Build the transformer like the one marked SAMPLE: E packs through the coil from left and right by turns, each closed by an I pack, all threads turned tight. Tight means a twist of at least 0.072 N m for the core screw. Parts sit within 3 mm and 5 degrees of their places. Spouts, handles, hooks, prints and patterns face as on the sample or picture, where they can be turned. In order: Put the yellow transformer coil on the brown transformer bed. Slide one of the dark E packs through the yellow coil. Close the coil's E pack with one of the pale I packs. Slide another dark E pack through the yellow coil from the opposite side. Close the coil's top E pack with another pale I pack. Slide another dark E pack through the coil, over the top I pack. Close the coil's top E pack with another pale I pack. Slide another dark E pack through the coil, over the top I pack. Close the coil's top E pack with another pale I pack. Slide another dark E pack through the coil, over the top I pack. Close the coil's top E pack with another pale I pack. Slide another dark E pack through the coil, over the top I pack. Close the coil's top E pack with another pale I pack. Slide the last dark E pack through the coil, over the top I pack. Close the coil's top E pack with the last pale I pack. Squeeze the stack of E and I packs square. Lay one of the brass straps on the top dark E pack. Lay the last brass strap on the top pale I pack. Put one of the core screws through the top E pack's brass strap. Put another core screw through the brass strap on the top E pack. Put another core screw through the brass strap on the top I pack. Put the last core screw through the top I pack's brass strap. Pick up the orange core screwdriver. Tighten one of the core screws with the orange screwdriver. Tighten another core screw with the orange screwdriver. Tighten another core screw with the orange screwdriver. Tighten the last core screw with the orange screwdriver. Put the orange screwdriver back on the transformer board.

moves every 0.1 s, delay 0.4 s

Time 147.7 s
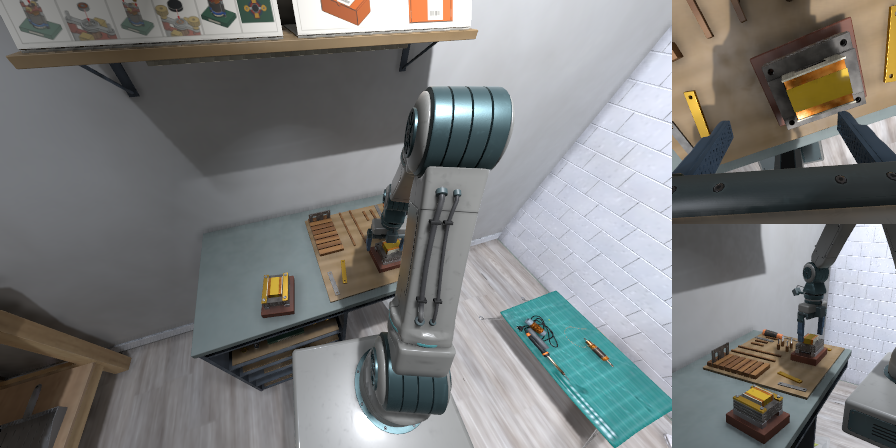C547 R542659364500600500600500499104e536531312

R475507489500520500500
R475507489500520500500
R475507488500520500500
R475507489500520500500
R475507489500520500500
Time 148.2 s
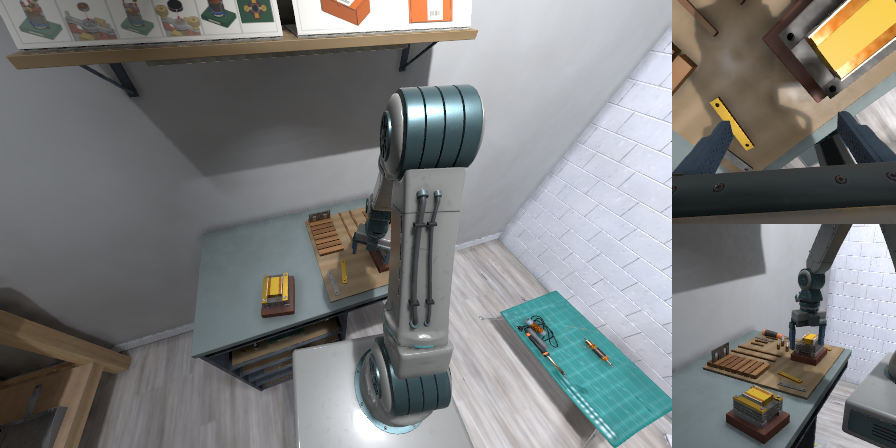C547 R530663358500600500593500464104e528531311

R476507489500520500500
R476507488500520500500
R475507488500520501500
R475507489500520501500
R476507490500519500500
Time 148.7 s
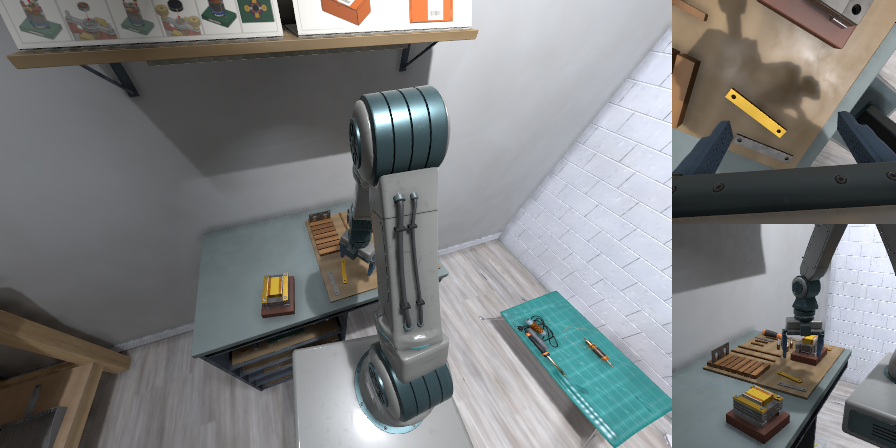C547 R517666353500600500575500434104e519531311

R477508490500518500500
R479510490500516500500
R487513493500511500500
R494515497500506500500
R498511500
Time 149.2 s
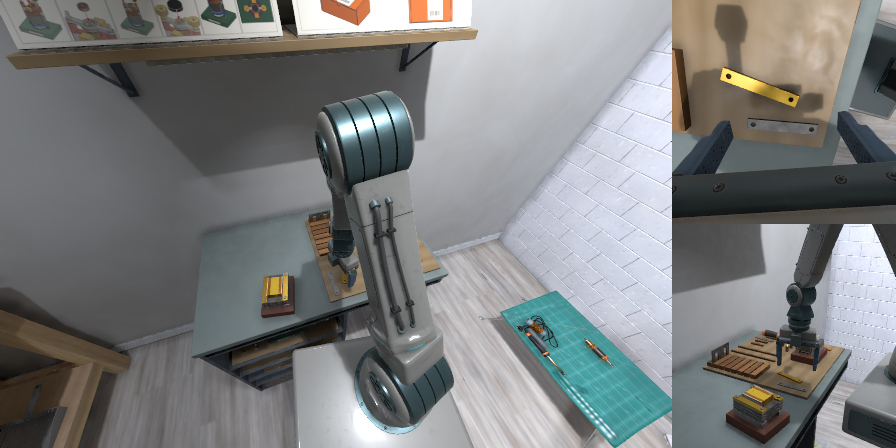C547 R504671347500600500545500411104e507533309

hold
hold
hold
R500505500
R499511500500501500500
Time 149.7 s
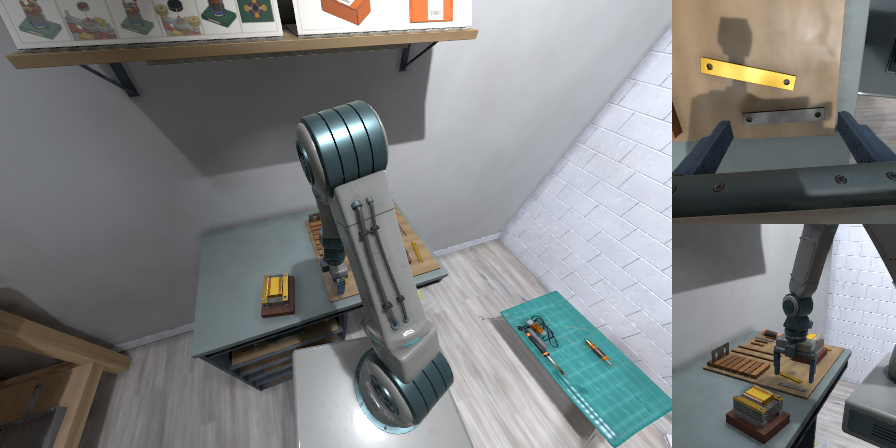C547 R500676345500600500535500406104e503536312

R499515500
R499514500
R500512500
R500510500
R500506500
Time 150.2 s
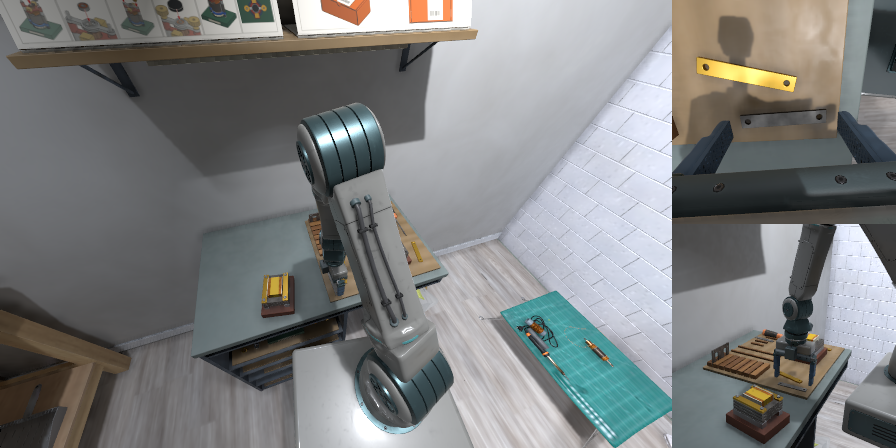C547 R500679345500600500534500406104e502539315

R500503500
hold
hold
R500500500500500500490
hold
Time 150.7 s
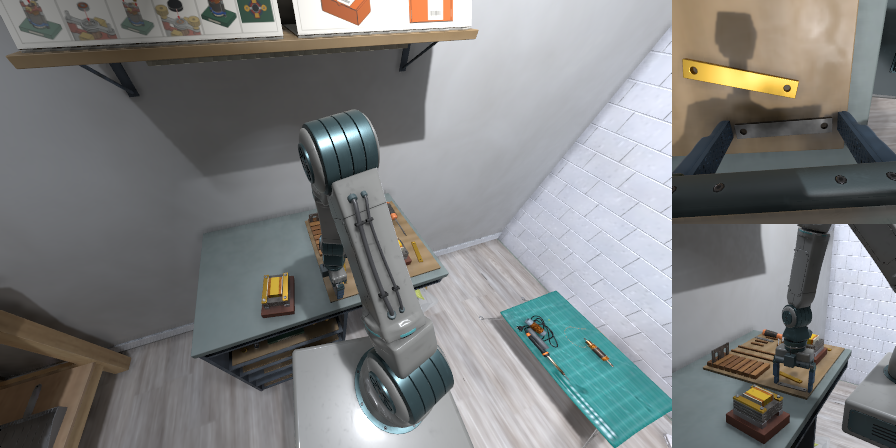C547 R500684345500600500534500406104e502542320

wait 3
R503493502500497500500
R507486505500494500500
R513483509501489500500
R518484513500485500500
R522485516500482500500
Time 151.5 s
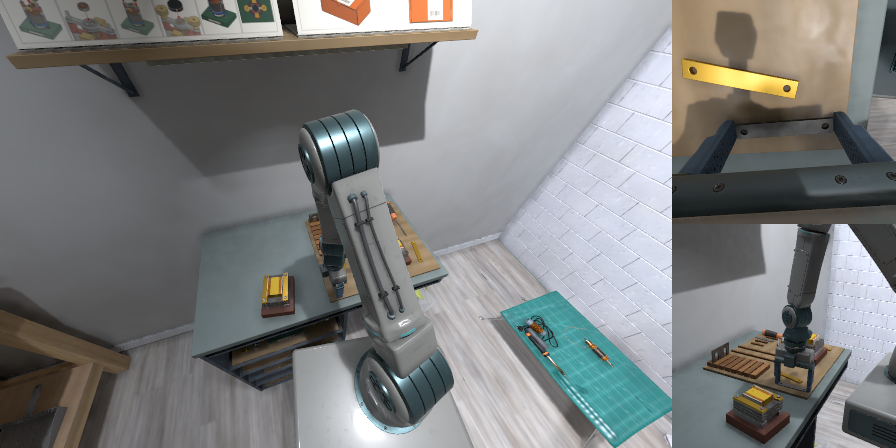C547 R500684345500600500534500406096e502542320

R523484517500480500500
R524484516500479500500
R524484517500479500500
R524484517500480500500
R524484517500480500500
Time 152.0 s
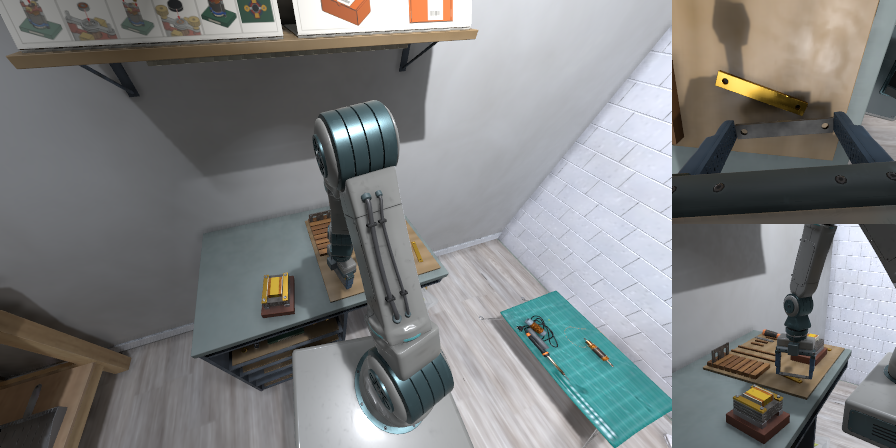C547 R506676350500600501553501415096e509537316

R524484517500480500500
R524484517500479499500
R524484517500479499500
R523484517500480500500
R524484517500480500500
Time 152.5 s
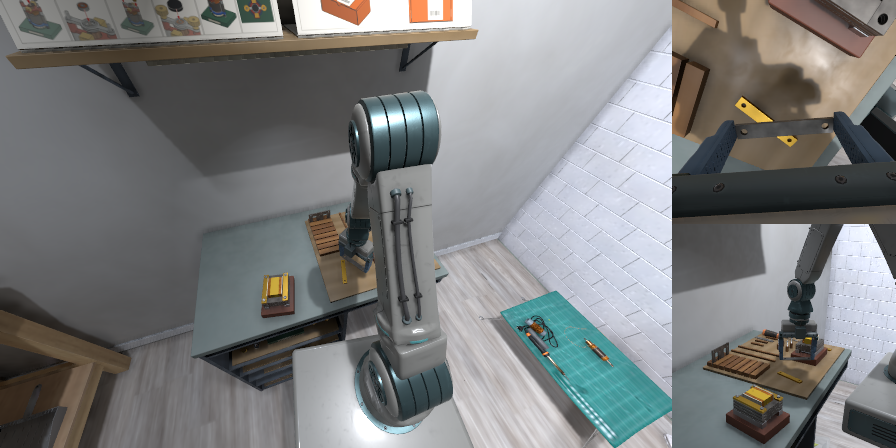C547 R518668358499600501580501439096e520534315

R524484517500480500500
R524484517500479500500
R523484517500479500500
R524484517500480500500
R524485516500480500500
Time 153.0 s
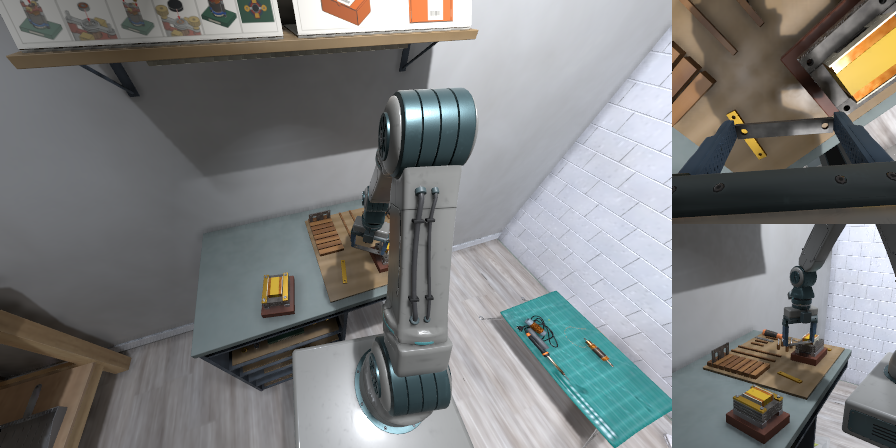C547 R530660367500600500596500471096e529532314

R524489516501480500500
R523496516501480500500
R518514513500485499500
R511530509500490499500
R505533504
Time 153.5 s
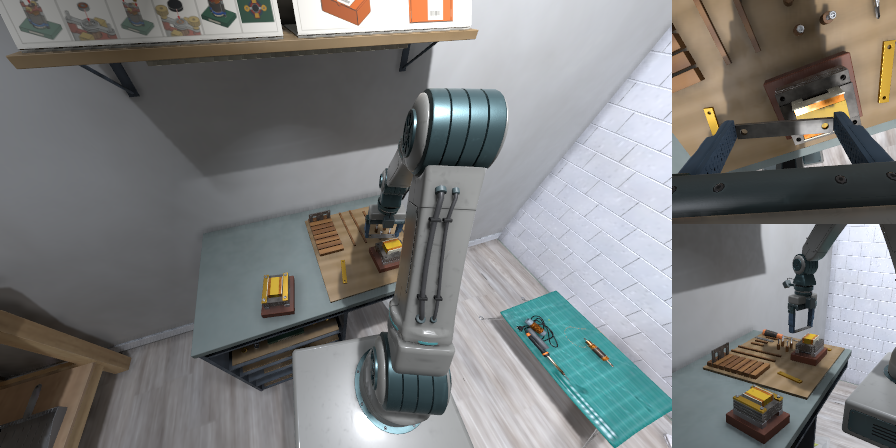C547 R542652375499600500600501507096e537532314

R502524501
R500512499500500500500
hold
hold
R500500500
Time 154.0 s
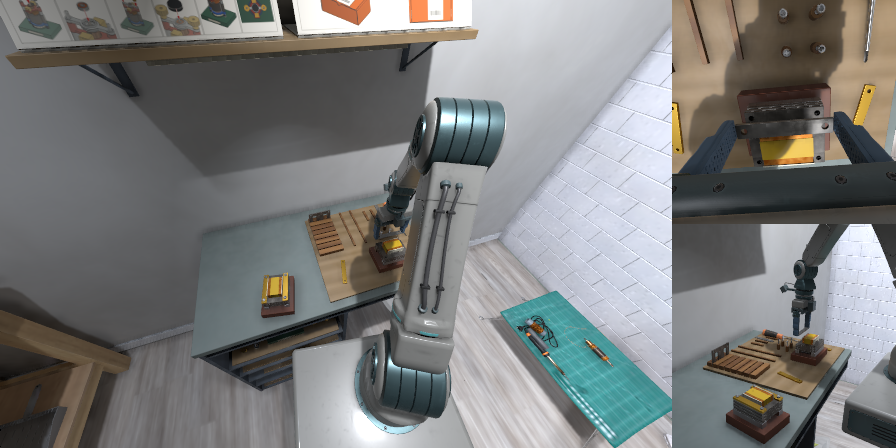C547 R550661381500600500595500530096e542538323

hold
R500503500
R500508499
R500511498501500500500
R500510498
R501505499
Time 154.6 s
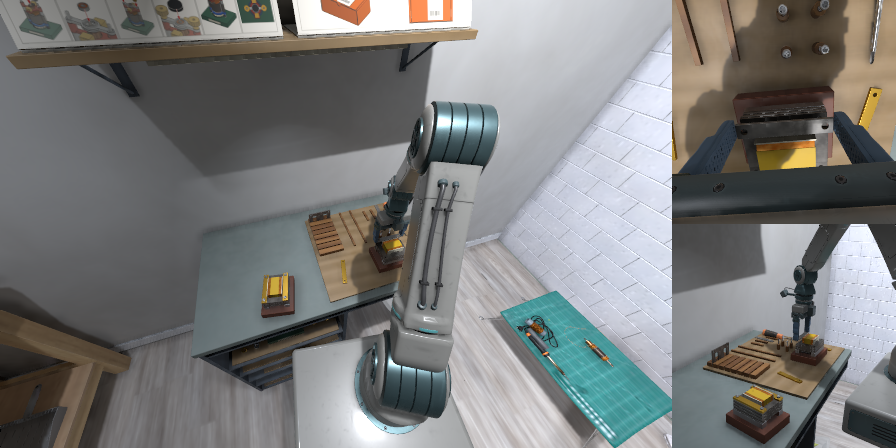C547 R550663381500600500595500530096e542539324

R501502499
hold
hold
hold
R500500500500500500508
